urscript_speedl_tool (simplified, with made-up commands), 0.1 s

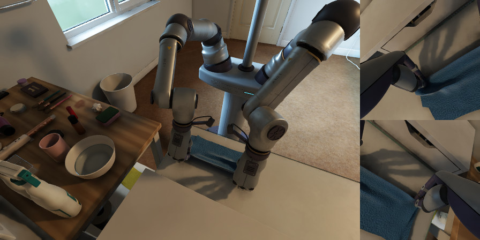R -2 593 376, 17 93 33, -44 37 -82, 0, tips 17 42 137, 23 56 138, 5 53 138, -12 53 134. L 181 594 283, 16 93 33, 39 -37 84, 0, tips 17 -41 138, 23 -55 138, 6 -54 139, -12 -53 133. Camera 1358, -3 73 69, 100 5 0

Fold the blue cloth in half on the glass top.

right: speedl(in_tool([0.000, 0.006, 0.000, 0.00, 0.00, 0.00]), a=5)
right: rq_move(255)
right: set_thumb([0.000, 0.000, 0.000])
right: set_index([0.000, 0.000, 0.000])
right: set_middle([0.000, 0.000, 0.000])
right: set_ring([0.000, 0.000, 0.000])
left: speedl(in_tool([-0.003, -0.012, -0.001, 0.00, 0.00, 0.00]), a=5)
left: rq_move(255)
left: set_thumb([0.000, 0.000, 0.000])
left: set_index([0.000, 0.000, 0.000])
left: set_middle([0.000, 0.000, 0.000])
left: set_ring([0.000, 0.000, 0.000])
